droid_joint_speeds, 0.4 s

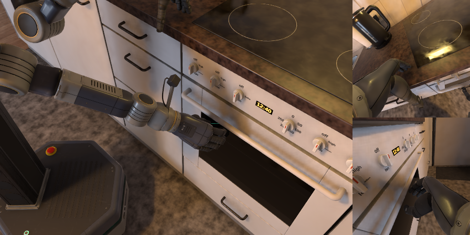R joints -56 27 72 45 46 4 -14, 599 -48 685, 54 52 -67, 71 -71 2, 37, tips 15 20 124, 21 73 125, 4 73 125, -12 74 122, -27 76 109. L joints -54 31 39 101 -48 -97 52, 490 126 935, 8 -11 -99, -62 -79 4, 96, tips 15 12 123, 21 -106 124, 4 -106 125, -13 -107 122, -28 -104 102. Torso joints 603. Camera 499 -603 1386, -1 65 -76, 100 -1 -2

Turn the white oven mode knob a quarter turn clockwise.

[0.82, -0.60, -1.82, 0.19, -0.37, 0.39, 1.66, 0.61, 0.000, 0.000, 0.000, 0.000, 0.000, 0.000, 0.000, 0.000, 0.000, 0.000, 0.000, 0.000, 0.000, 0.000, 0.000, 0.00, 0.00, 0.00, 0.00, 0.00, 0.00, 0.00, 0.00, 0.000, 0.000, 0.000, 0.000, 0.000, 0.000, 0.000, 0.000, 0.000, 0.000, 0.000, 0.000, 0.000, 0.000, 0.000, 0.000]
